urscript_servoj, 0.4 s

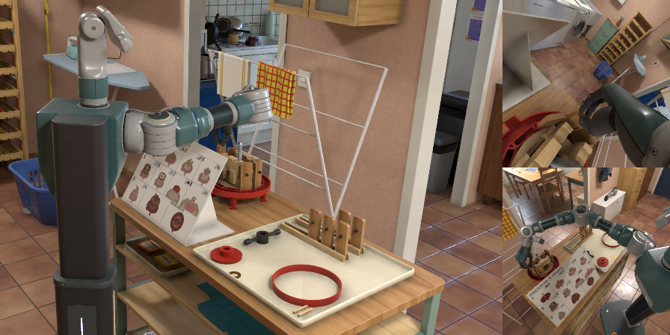R joints 99 51 -113 58 138 -57 -62, 664 -320 198, 3 3 -100, 61 79 5, 3, tips 15 38 124, 24 56 125, 6 56 124, -10 43 56, -22 42 51. Torso joints 750. Base. Camera -1501 -371 903, 94 -3 -35, -1 -100 5
servoj([1.7334, 0.8915, -1.9658, 1.0044, 2.4060, -0.9868, -1.0828])
rq_move(246)
set_thumb([0.015, 0.038, 0.124])
set_index([0.024, 0.056, 0.125])
set_middle([0.006, 0.056, 0.124])
set_ring([-0.010, 0.043, 0.056])
set_little([-0.022, 0.042, 0.051])
set_torso([0.750])
set_base([0.000, 0.000, 0.0000])

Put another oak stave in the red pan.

servoj([1.7211, 0.8998, -1.9613, 1.0205, 2.3987, -0.9632, -1.0885])
rq_move(255)
set_thumb([0.017, 0.054, 0.117])
set_index([0.022, 0.048, 0.122])
set_middle([0.006, 0.049, 0.121])
set_little([-0.022, 0.041, 0.051])
set_base([0.000, 0.000, -0.0002])
